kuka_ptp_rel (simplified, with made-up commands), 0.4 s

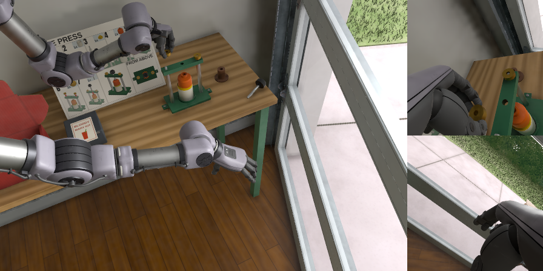R joints 33 -17 43 154 42 -162, 622 23 64, 0 0 -100, 100 0 0, 96, tips 15 -12 123, 26 105 124, 5 106 125, -16 106 122, -40 102 103. L joints 3 14 113 -20 -100 61, 426 424 237, 1 0 -100, -41 -91 -1, 20, tips 15 -30 124, 22 -66 125, 5 -65 125, -12 -42 56, -28 -39 51. Torso joints 599. Base. Camera 566 -571 961, -3 64 -77, 100 -4 -7

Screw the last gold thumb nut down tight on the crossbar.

L: PTP_REL {A1 2.30, A2 -7.91, A3 -5.80, A4 -11.61, A5 -3.77, A6 9.41}
L: GRIP(5.7)
